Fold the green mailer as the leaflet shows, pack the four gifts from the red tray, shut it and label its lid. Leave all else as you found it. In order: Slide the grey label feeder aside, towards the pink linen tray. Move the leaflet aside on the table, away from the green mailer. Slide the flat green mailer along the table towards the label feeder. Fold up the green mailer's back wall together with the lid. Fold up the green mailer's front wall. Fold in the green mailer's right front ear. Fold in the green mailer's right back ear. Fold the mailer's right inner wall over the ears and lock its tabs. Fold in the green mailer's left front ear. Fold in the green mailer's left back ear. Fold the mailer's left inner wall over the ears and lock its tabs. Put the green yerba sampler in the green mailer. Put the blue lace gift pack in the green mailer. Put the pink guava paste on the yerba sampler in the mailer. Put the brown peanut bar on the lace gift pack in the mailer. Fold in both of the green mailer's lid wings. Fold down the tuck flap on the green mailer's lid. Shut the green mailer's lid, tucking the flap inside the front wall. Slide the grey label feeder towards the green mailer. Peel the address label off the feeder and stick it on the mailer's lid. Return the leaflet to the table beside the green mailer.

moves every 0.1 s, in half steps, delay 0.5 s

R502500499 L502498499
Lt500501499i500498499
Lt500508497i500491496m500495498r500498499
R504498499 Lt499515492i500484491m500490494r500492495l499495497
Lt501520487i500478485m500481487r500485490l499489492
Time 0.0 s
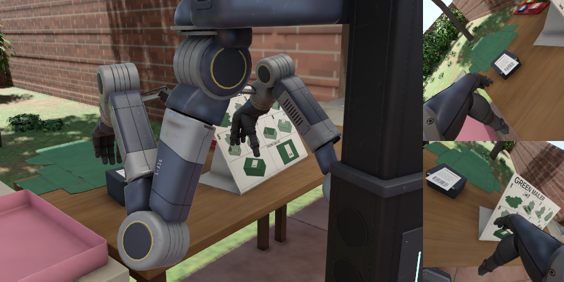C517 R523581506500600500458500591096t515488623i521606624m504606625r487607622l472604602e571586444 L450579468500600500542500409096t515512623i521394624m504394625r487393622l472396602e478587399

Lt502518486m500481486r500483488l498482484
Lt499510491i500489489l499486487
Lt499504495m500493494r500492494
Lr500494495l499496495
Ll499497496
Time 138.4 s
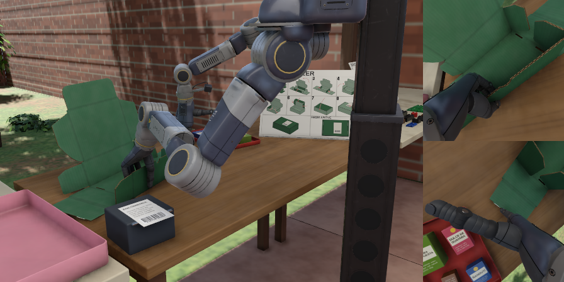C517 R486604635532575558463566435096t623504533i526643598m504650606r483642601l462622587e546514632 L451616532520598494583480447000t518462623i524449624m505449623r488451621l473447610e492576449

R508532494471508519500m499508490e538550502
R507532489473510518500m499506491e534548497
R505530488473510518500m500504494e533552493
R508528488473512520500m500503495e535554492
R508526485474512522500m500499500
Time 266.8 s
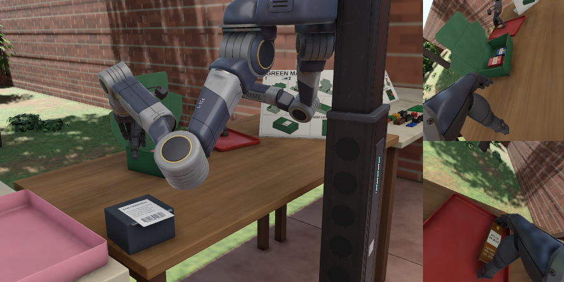C517 R508616680500600500460500592096t515483620i521611621m504611622r487612619l472609599e586578617 L450585519500600500501500400096t516512623i521395624m504394625r488394622l472396602e488566437

Rt500509504i500491504m500491503r500490503l500492505
Rt500511504i500488504m500489503r500488502l500491506
Rt500512503i500488503m500489502r500489501l500492505
Rt500499500i500503499r500494500l501495503
Rt500501500i500496501m500499500r500496500
Rt500506502i500494502m500499501
Rt500512503i500490503
Ri499493502
Rt500513503i499491501m500495500r500498500l500498501
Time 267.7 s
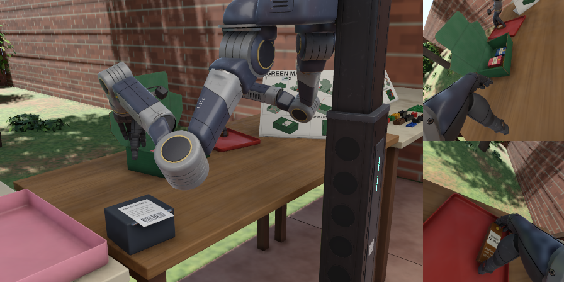C517 R508616681500600500460500592096t515489623i521603624m504603625r487599621l472599605e586578617 L450585519500600500501500400096t516512623i521395624m504394625r488394622l472396602e488566437

Rt500511503i499490502
hold
hold
hold
hold
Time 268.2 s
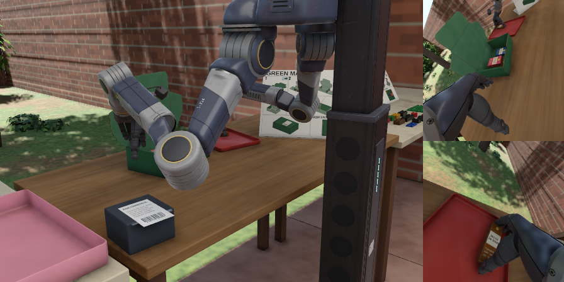C517 R508615680500600500460500592096t515489623i521603625m504603626r487596621l473597606e586578617 L450585519500600500501500400096t516512623i521395624m504394625r488394622l472396602e488566437

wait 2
R502484499
R502462499
R501444502501500502500
R502436499
R503428485500498500500
R504420465500494500500e505484519
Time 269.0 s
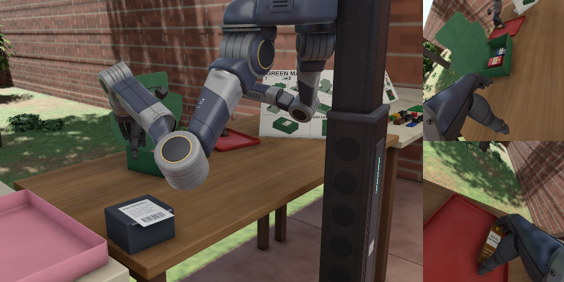C517 R508615681500600500460500592096t515488623i521602625m504602625r487595621l473596607e586578617 L450585519500600500501500400096t516512623i521395624m504394625r488394622l472396602e488566437

R509432430500486500500
R512456396500480500500
R506476377500478500500
R499486372499476498500i500492501e509526464
R484492375499474498500e499518474
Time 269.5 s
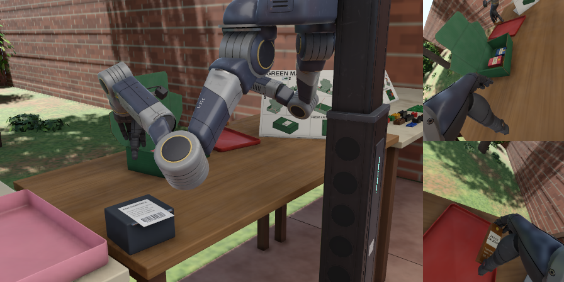C517 R508601679500600500460500592096t515488623i521602625m504602625r487595621l473595607e585576620 L450585519500600500501500400096t516512623i521395624m504394625r488394622l472396602e488566437

R466496379499474498500e484512484
R450498385497476500500e466504497
R438500390498476501500e454498507
R431500393500478500500e441492513
R426498397500478500500e429486515
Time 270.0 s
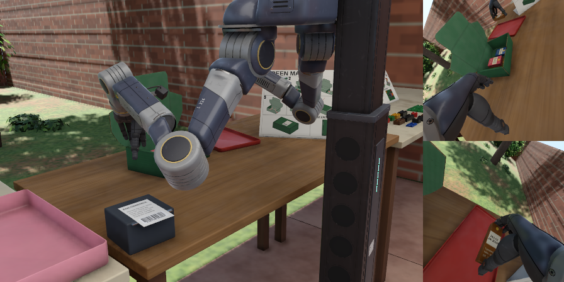C517 R509590649500600501442499582096t515488623i521602625m504602625r487595621l472595607e589581613 L450585519500600500501500400096t516512623i521395624m504394625r488394622l472396602e487566437

R425500401498480501500e424480512
R425502409498482501500
R437500428500484500500
R453500451500488500500
R474500472498494501500
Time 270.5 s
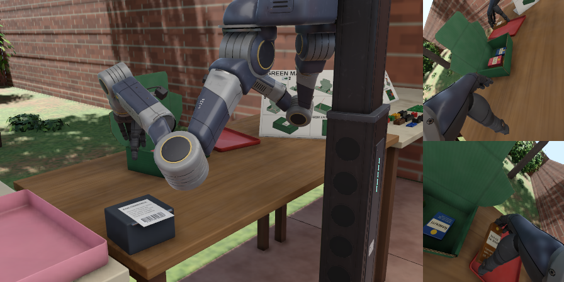C517 R492590618500600501426500567096t515488623i521602624m504602625r487595621l473595607e575580615 L450585519500600500501500400096t516512623i521395624m504394625r488394622l472396602e487566437

R491498489
hold
hold
hold
hold
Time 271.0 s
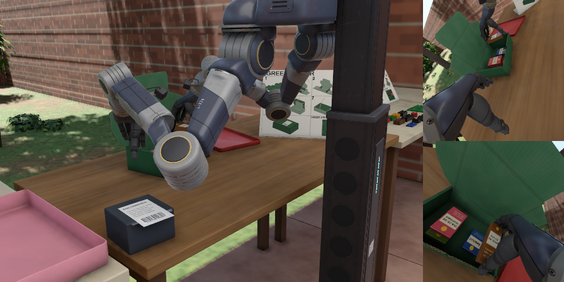C517 R475590599501600501417500555096t515488623i521602624m504602625r487595621l473595607e559576615 L450585519501600500501500400096t516512623i521395624m504394625r488394622l472396602e488566437

hold
hold
hold
hold
hold
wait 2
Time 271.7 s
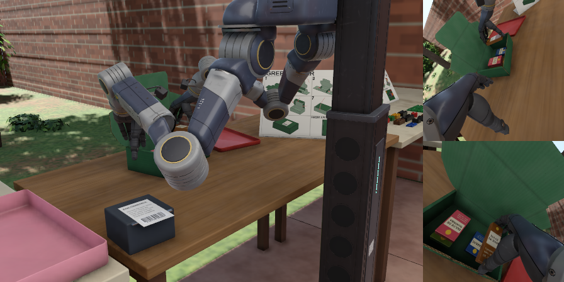C517 R474590598500600500417500555096t515488623i521602624m504602625r487595621l472595607e559575615 L450585519501600500501500400096t516512623i521395624m504394625r488394622l472396602e488566437

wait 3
R501502502
R492524506t501513503m499497500
R483548511
R485566510e519514489
R492572506e524518488
R498560504e522518486
R501544502e515514487
R503528500t499512503m500496501e511508491
R502520499e506504495
R502510499
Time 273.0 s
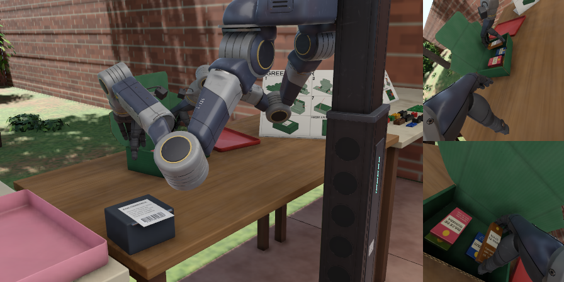C517 R471602600501600500417500555096t516489623i521602624m504603625r487595621l473595607e563579612 L450585519500600500501500400096t516512623i521395624m504394625r488394622l472396602e488566437

hold
R503506500
hold
hold
hold
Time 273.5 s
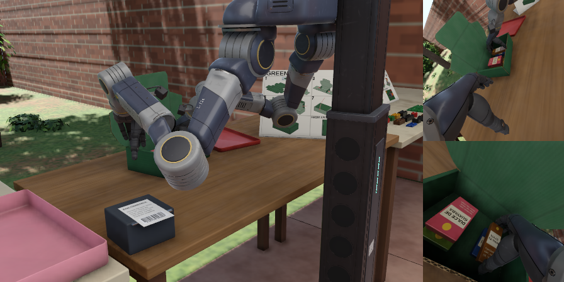C517 R471611601500600500417500555096t515488623i521602624m504602625r487595621l473595607e565581610 L450585519500600500501500400096t516512623i521395624m504394625r488394622l472396602e488566437

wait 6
R503498500
hold
hold
hold
R503498500
hold
hold
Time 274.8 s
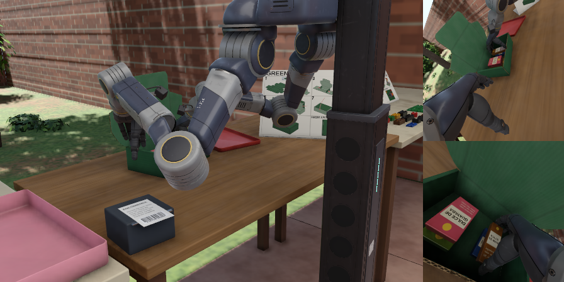C517 R471611601500600500417500555096t515488623i521602624m504603625r487595621l473595607e565581610 L450585519501600500501500400096t516512623i521395624m504394625r488394622l472396602e488566437

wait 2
Rt501507502i500496501m500498500 L486488512504516499500
Rt500501500i500499500m500499500 L471476525506530498500
Rt500499500i500501500m500501500r500502500l500501499 L462470532507540496500
R501494502t500497499i500503500m500503500r500503500l500503499 L458468538510544497500
R503468500t500497498i500504500m500505499r500505500l500504498 L455466540512544498500
R506438498t500494497i500507498m500507498r500510500l499509495 L457466539510544497500
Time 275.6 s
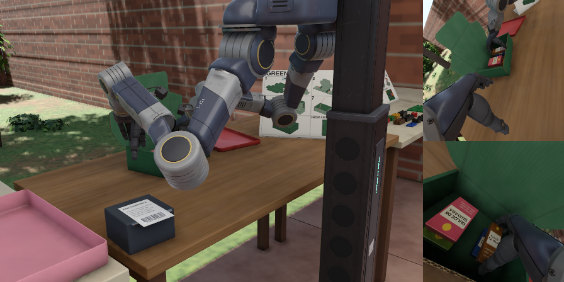C517 R471611601500600500417500555096t515489623i521602624m504603625r487595621l472595607e565581610 L450585519500600500501500400096t516512623i521395624m504394625r488394622l472396602e488566437

R515410493t500497498i500506497m500505498r500514498l500510494 L466470534509538498500
R525396489500498500500t500499499i500503498e472470529 L474478528507528499500e458464543
R531396503498484501500r500505498e488468536 L487486516504514499500
R533408517500468503500l499505497e509472539 L497494505
R536432527498458504500 L501498502500502500500
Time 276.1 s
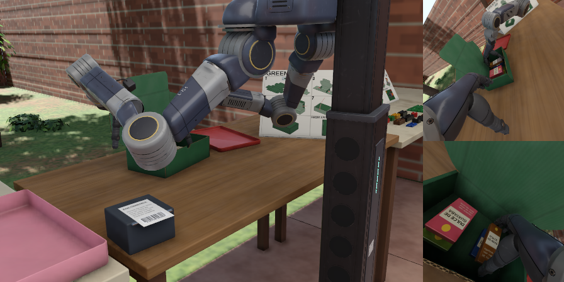C517 R471606601500600500417500555096t515485622i521607624m504606625r487599621l473597606e563579612 L438576529506600508461509408096t515512623i521395624m504394625r488394622l472396602e466555451

R537454532498450504500
R534470534498448504500l499504498
R534478534498448504500i500499500
R534484534497446505500l499503498
R534488537497446505500
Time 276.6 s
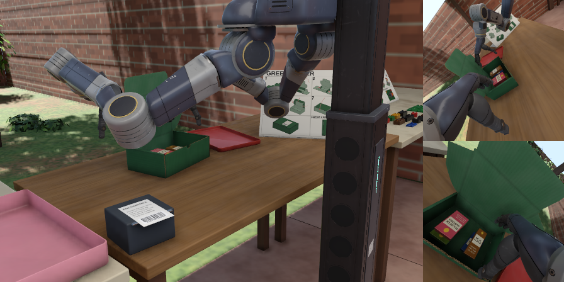C517 R477581602498600500409498541096t515484620i521610622m504610623r487611619l473604602e563573620 L432572535509599511446514417096t515512623i521395624m504394625r488394622l472396602e460550457

R531490540498446504500
R529492541500446506500e522480520
R530494542500448506500
R530496545498448504500
R527496548498446504500
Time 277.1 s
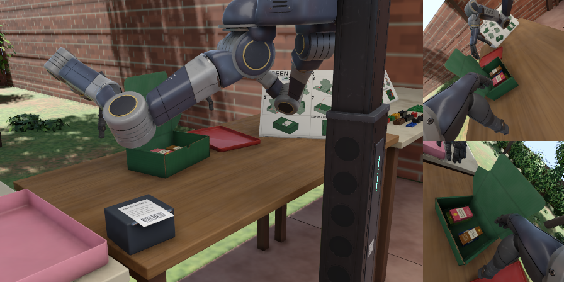C517 R486574611495600496400495492096t515484620i521609622m504610623r487611619l472608600e576572624 L433572535509599511445514417096t515512623i521395624m504394625r488394622l472396602e460549457

R524498550497448505500
R519498544498454504500
R515500537501462504500
R513500528500472503500
R510498521500480503500 L503498497
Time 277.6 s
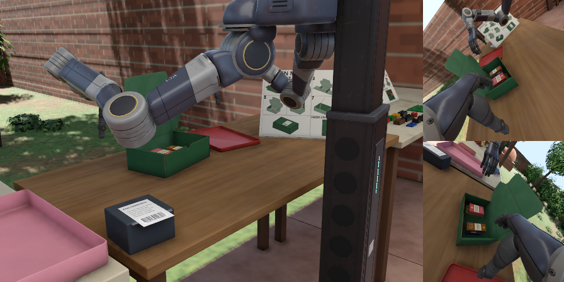C517 R494572623493599492417490445096t515484620i521609622m504610623r487611619l472609599e579565630 L433572535509599511445514417096t515512623i521395624m504394625r488394622l472396602e460549457

R505498512501488502500
R504500505
R503500500500498500500
R502500499
hold
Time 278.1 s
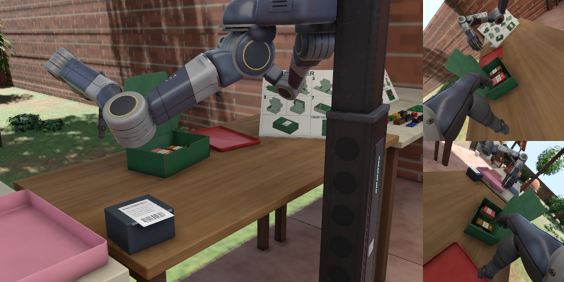C517 R498572633493599488442486420096t515484620i521609622m504610623r487611619l472609599e575559634 L433572535509599511445514417096t515512623i521395624m504394625r488394622l472396602e460549457

hold
hold
hold
B502498501
B509494505
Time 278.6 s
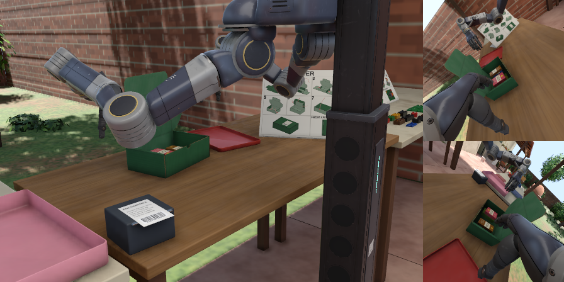C517 R498572635493599488446486417096t515484620i521609622m504610623r487611619l472609599e575558634 L433572535509599511445514417096t515512623i521395624m504394625r488394622l472396602e460550457

B516490508
B516491507
hold
hold
hold
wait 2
